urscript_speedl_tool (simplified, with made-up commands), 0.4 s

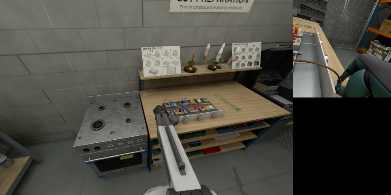R 263 765 621, 33 91 24, 86 -19 -47, 0, tips 15 40 121, 16 62 122, 7 34 78, -8 28 68, -17 30 58. Base. Camera 825, 0 61 79, 100 0 0

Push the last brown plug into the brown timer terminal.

speedl(in_tool([0.003, 0.004, -0.019, 0.00, 0.00, 0.00]), a=5)
rq_move(253)
set_thumb([0.000, 0.000, 0.000])
set_index([0.000, 0.000, 0.000])
set_middle([-0.001, -0.003, -0.012])
set_ring([0.000, 0.001, -0.006])
set_little([0.000, 0.000, 0.000])
set_base([0.000, 0.000, 0.000])
